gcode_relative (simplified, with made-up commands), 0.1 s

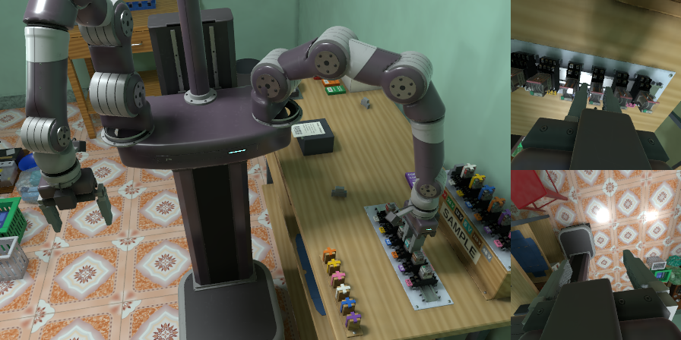R 306 -278 324, 0 0 -100, 0 -100 0, 94. L 295 512 60, 0 0 -100, 100 0 0, 30. Base. Camera 985 2 985, -75 10 -65, 16 99 -3

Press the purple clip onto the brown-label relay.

T1 G91 G1 X-0.1 Y0.3 Z0.1
T2 G91 G1 X-0.5 Y-0.8 Z9.9
